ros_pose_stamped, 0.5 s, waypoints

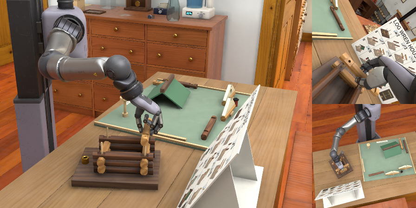R 360 -635 138, -10 1 -99, 99 -10 -10, 16, tips 13 25 104, 20 54 105, 6 53 105, -9 35 47. Base. Camera 325 -1662 643, 5 92 -38, 100 -5 2
pose: {position: {x: 0.3598, y: -0.6347, z: 0.1384}, orientation: {x: -0.740, y: -0.670, z: 0.036, w: 0.039}}
gripper: {position: 0.0155}
thumb: {thumb_x: 0.0130, thumb_y: 0.0254, thumb_z: 0.1041}
index: {index_x: 0.0203, index_y: 0.0537, index_z: 0.1053}
middle: {middle_x: 0.0056, middle_y: 0.0534, middle_z: 0.1051}
ring: {ring_x: -0.0087, ring_y: 0.0355, ring_z: 0.0471}
base: {forward: 0.0000, left: 0.0000, turn_left: 0.000}

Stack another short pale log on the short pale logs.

pose: {position: {x: 0.3581, y: -0.6371, z: 0.1361}, orientation: {x: -0.734, y: -0.679, z: 0.003, w: 0.022}}
gripper: {position: 0.0005}
thumb: {thumb_x: 0.0137, thumb_y: 0.0370, thumb_z: 0.1011}
index: {index_x: 0.0188, index_y: 0.0478, index_z: 0.1033}
middle: {middle_x: 0.0052, middle_y: 0.0473, middle_z: 0.1026}
ring: {ring_x: -0.0087, ring_y: 0.0351, ring_z: 0.0479}
base: {forward: 0.0000, left: 0.0001, turn_left: 0.000}
